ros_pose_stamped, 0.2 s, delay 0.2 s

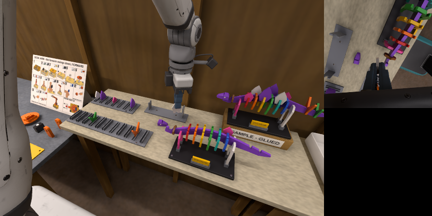R 518 -73 168, 0 1 -100, -88 -48 0, 4. Base. Camera 109 -178 471, 74 29 -61, 37 -93 1
pose: {position: {x: 0.5176, y: -0.0734, z: 0.1678}, orientation: {x: -0.859, y: 0.512, z: 0.005, w: 0.003}}
gripper: {position: 0.0037}
base: {forward: 0.0000, left: 0.0000, turn_left: 0.000}

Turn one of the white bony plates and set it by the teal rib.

pose: {position: {x: 0.4877, y: -0.1678, z: 0.1860}, orientation: {x: -0.771, y: 0.637, z: 0.005, w: -0.001}}
gripper: {position: 0.0000}
base: {forward: 0.0001, left: 0.0000, turn_left: 0.000}
